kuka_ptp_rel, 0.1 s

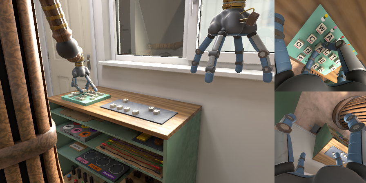R joints 87 87 -121 132 66 -70 -40, 416 -417 320, 0 0 -100, 0 100 0, 195, tips 0 -110 179, 109 0 179, 0 109 179, -109 0 179. L joints 3 16 57 81 -9 -86 131, 472 641 64, 10 2 -99, 98 18 10, 29, tips 0 24 179, 136 0 165, 0 -24 179, -140 0 163. Torso joints 621. Base. Camera -180 -648 419, 66 70 -26, 73 -69 -1

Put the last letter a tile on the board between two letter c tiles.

L: PTP_REL {A1 0.12, A2 0.13, A3 -0.04, A4 -0.86, A5 -0.11, A6 0.76, A7 0.06}
L: GRIP(13.9)
